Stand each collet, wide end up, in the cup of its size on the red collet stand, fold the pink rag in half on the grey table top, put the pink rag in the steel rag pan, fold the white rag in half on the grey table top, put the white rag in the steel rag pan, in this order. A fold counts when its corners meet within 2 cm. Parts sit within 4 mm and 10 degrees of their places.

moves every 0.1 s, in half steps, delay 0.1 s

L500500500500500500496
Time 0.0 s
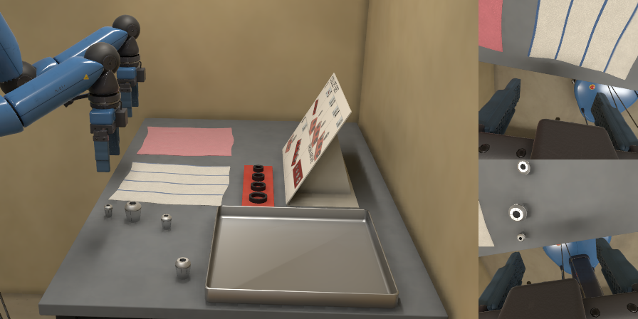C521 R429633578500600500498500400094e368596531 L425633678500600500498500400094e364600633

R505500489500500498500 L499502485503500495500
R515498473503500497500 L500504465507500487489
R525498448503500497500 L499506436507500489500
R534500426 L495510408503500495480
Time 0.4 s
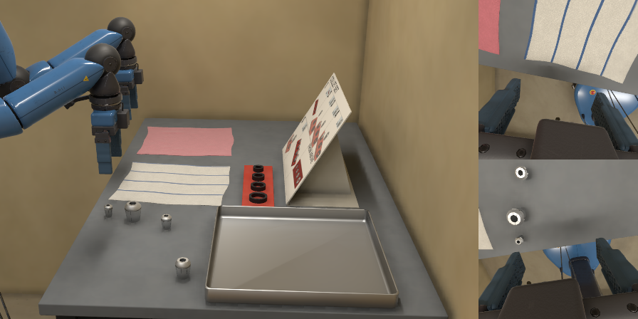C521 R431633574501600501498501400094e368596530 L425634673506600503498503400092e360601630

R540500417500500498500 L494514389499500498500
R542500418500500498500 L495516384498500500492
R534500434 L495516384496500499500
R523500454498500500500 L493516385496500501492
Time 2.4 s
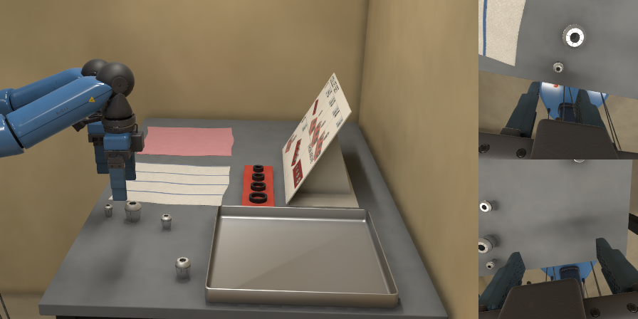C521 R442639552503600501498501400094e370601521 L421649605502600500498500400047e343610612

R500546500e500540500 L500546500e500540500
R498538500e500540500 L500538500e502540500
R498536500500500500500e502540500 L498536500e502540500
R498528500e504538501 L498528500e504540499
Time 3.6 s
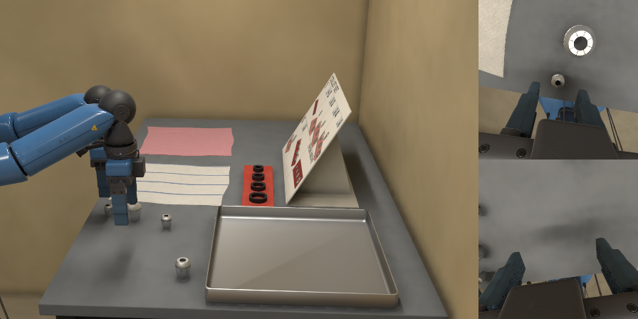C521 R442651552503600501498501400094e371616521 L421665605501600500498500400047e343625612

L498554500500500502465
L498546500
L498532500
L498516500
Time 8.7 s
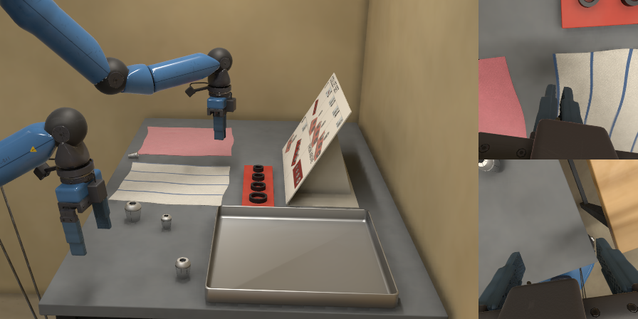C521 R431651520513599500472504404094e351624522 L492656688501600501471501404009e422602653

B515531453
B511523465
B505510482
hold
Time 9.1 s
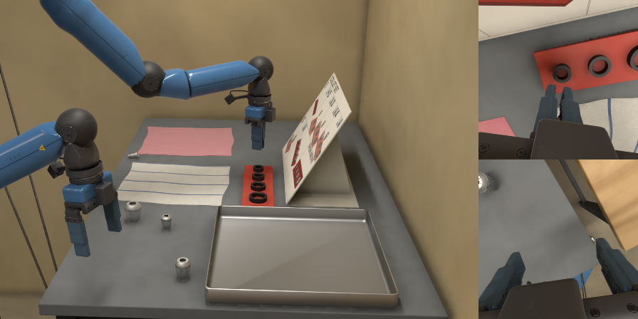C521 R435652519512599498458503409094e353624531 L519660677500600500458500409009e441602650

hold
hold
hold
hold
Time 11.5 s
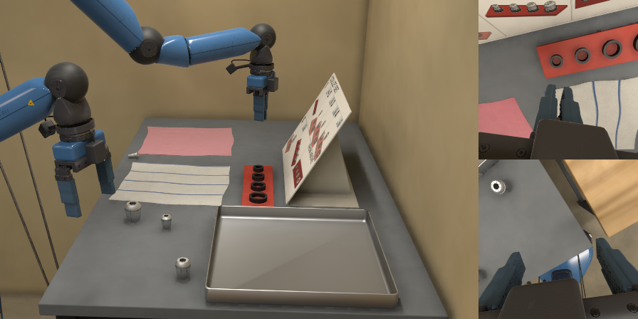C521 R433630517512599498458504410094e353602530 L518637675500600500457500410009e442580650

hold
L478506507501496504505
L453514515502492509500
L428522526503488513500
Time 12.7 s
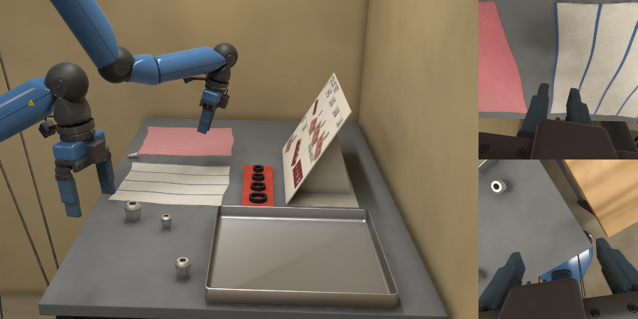C521 R433630517513599498458504410094e353602530 L473652691471596501483496402026e420593651

L392536538505482522504
L392534538505484522500
L394532538503484521504
L399530535503484521500
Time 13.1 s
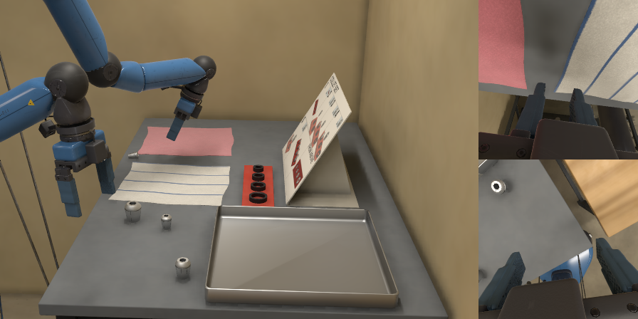C521 R433630517513599498458504409094e353602530 L449660700456590498497497400034e412596652

L408530531504484519500
L430522524503488513500
L455514518504494509500
L479506509503498505500
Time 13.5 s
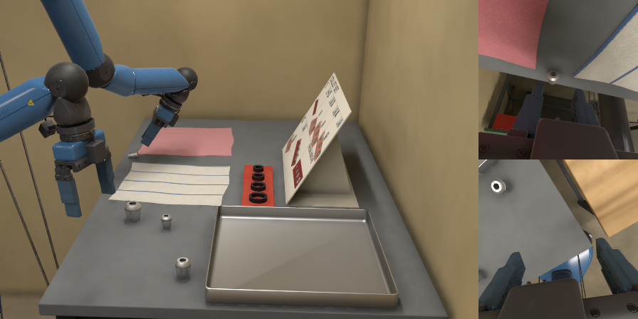C521 R433630517513599498458504409094e353602530 L429666706445583494509499400038e407597654

L495500503
hold
hold
hold
hold
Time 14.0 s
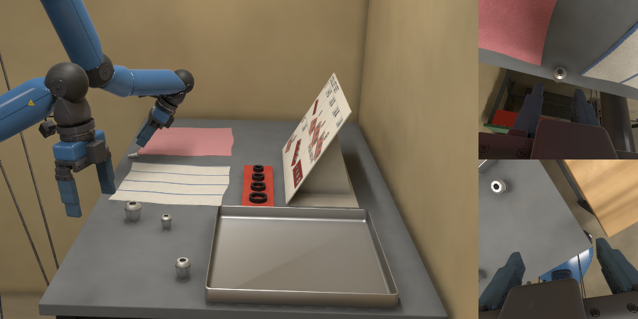C521 R433630517513599498458504409094e353602530 L426667708443582494510500401038e407597655

hold
L502498500
hold
L500500500
hold
L498502500
L492516500500498502500
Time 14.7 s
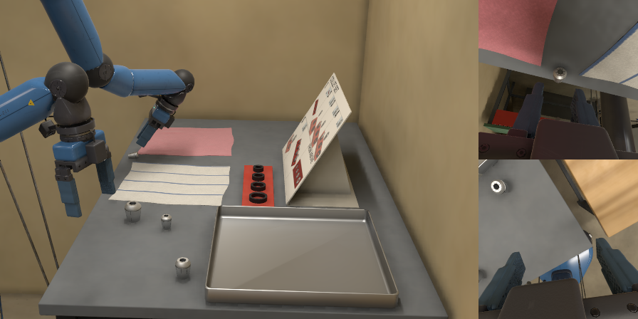C521 R433630517513599498458504409094e353602530 L426667708443582494510500401038e407597655

L484532498500496502500
L482536498500496500500
L482534498500496500500
L484530498
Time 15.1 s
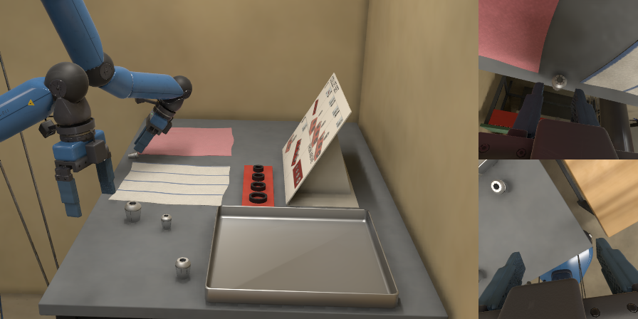C521 R433630517513599498458504409094e353602530 L423673707443582493512500401038e407597656

L488524497
L494512499
hold
L500500500
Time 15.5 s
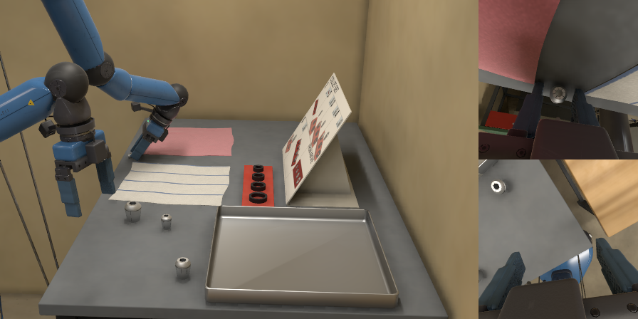C521 R433630517513599498458504409094e353602530 L421678707443581492513500401038e407596657

L500500500500500500471
hold
L500500500
hold
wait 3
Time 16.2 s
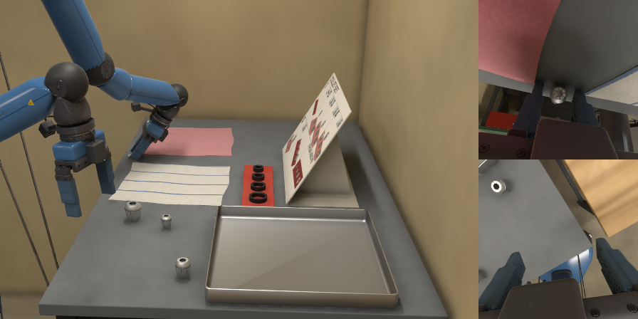C521 R433630517513599498458504409094e353602530 L421678707443581492513500401034e407596657

hold
hold
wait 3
L503476497
L509456496503496497500
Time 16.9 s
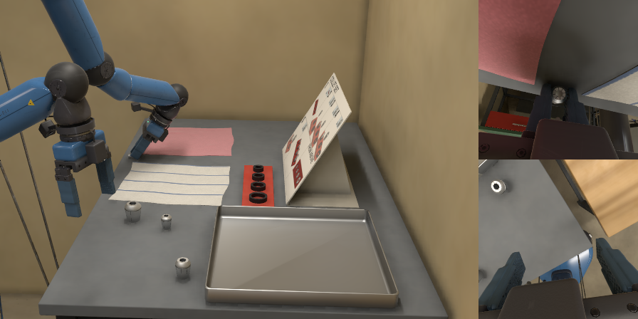C521 R433630517513599498458504409094e353602530 L421678707443582492513500401019e407596657

L513466497520480486500
L513486499537464476500
L513498499542456471500
L516500500544454470500
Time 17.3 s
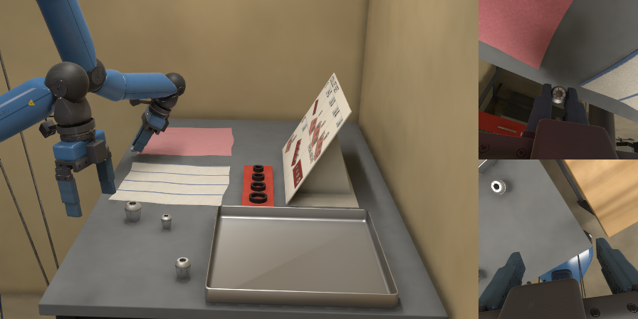C521 R433630517513599498458504409094e353602530 L424672706452588497528512405019e401600649

L518500500544454470500
L518500500544454470500
L518500500544454470500
L518498502544454470500
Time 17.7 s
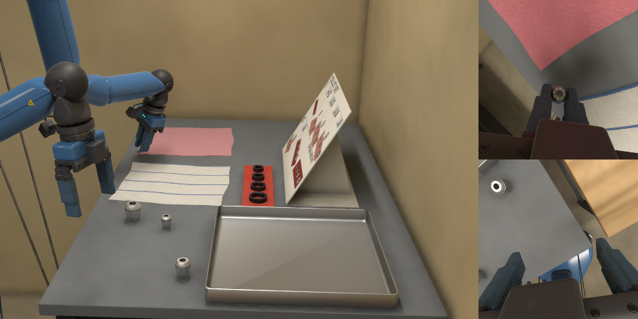C521 R433630517513599498458504409094e353602530 L427672707472595515564531430019e392603639

L516498502544454470500
L516498502545454468500
L514496501545454468500
L512496501544454470500
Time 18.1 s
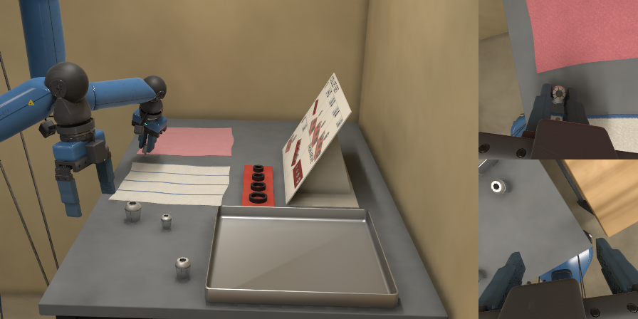C521 R433630517513599498458504410094e353602530 L431671707484590540590530469019e384603630

L512496503544454470500
L510498502544456470500
L510508500537464476500
L511516498527472482500
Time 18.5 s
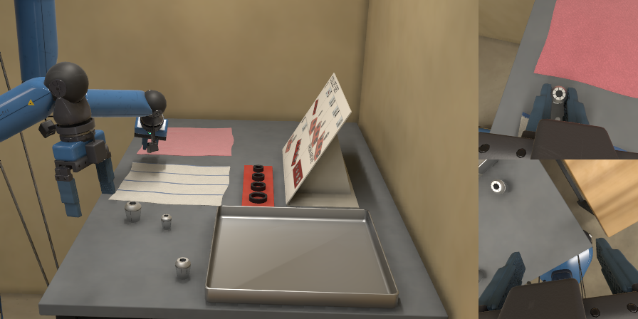C521 R433630517513599498458504409094e353602530 L434671707485575564599511510019e379603627

L507522498513484489500
L500524498503496497520
L500516500
hold
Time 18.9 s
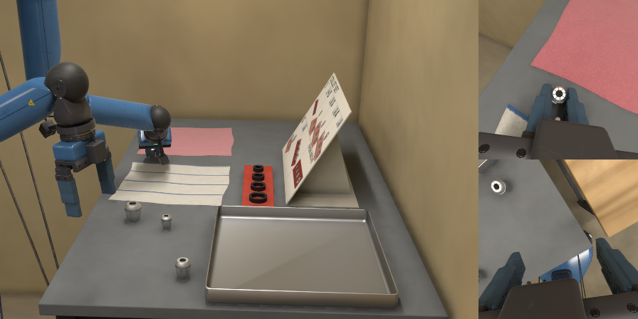C521 R433630517513599498458504409094e353602530 L435675707482568571597501524019e382603629

hold
hold
hold
hold
hold
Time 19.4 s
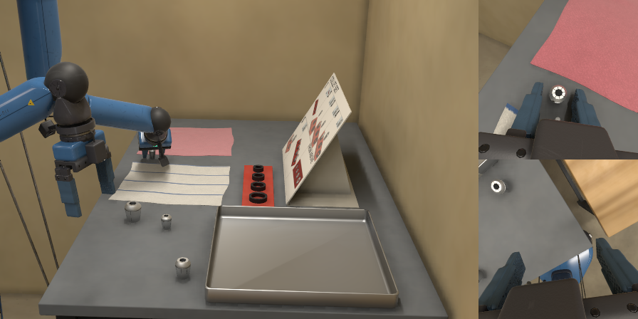C521 R433630517513599498458504409094e353602530 L435676707482568571597501524039e382603629

hold
hold
L498500500
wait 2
L500498500
hold
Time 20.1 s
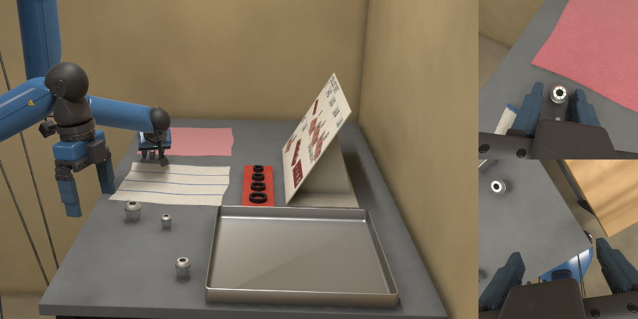C521 R433630517513599498458504409094e353602530 L435676707482568571597501524039e382603629

L500498498498500500500
L500490492484498496500
L501478486469498493500
L504466484449500488500
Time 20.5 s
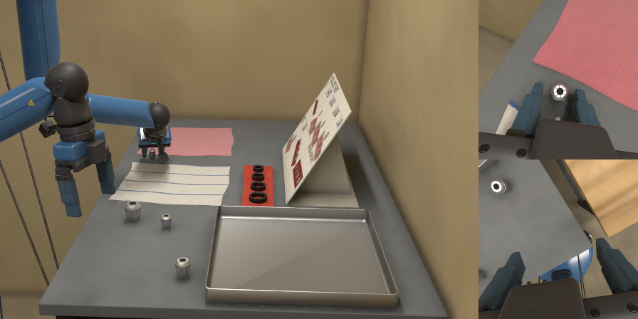C521 R433630517513599498458504409094e353602530 L435674706483574565597501524039e381603629

L503460488436500485505
L500458500430500483500
L499462512432500484508
L500470516447500487500
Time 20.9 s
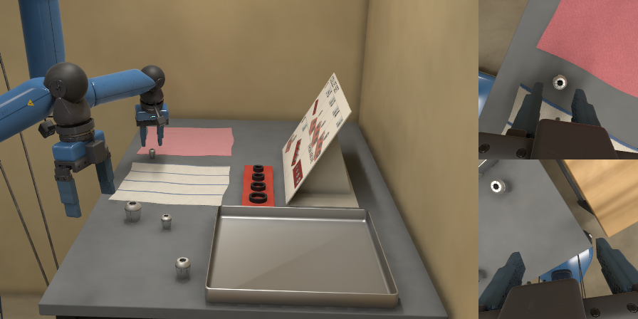C521 R433630517513599498458504410094e353602530 L435666704494597523597500524039e384603630

L498480516465500492500
L496490509480500497500
hold
hold
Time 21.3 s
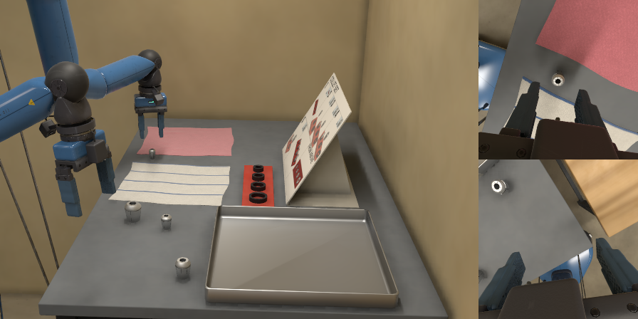C521 R433630518513599498458504409094e353602530 L435662707500600499597500524047e391603640

L500498498
hold
hold
hold
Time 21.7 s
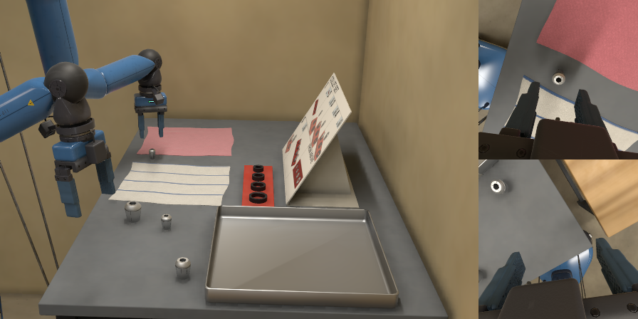C521 R433630517513599498458504410094e353602530 L435662707499600500597501524047e391603641

hold
L500518500500500498500
L500536500
L498548501
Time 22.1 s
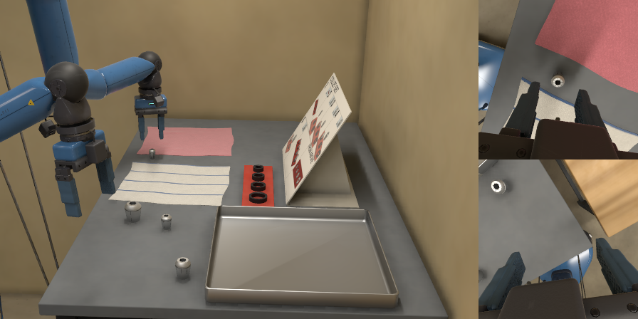C521 R433630517513599498458504409094e353602530 L435665707500600500597500524047e391603641

L500552502502500500465
L500546500
L500532500500500498500
L500514500
